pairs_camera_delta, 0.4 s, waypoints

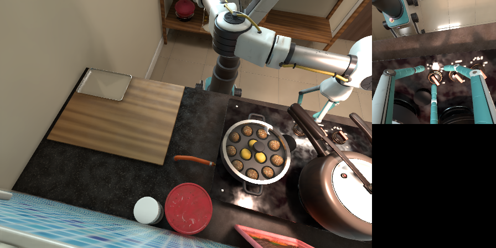R 466 -28 743, -2 51 86, 63 67 -38, 60, tips 0 -36 199, 32 18 200, -31 18 199. Base. Camera 759, 2 -46 -89

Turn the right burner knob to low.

position x=+25 y=-70 z=+66 rotation rx=-11.8 ry=+3.9 rz=+7.3 grip=+1 thumb thumb_x=+0 thumb_y=+0 thumb_z=+0 index index_x=+0 index_y=+0 index_z=+0 middle middle_x=+0 middle_y=+0 middle_z=+0 | base forward=+0 left=+0 turn_left=+0.0
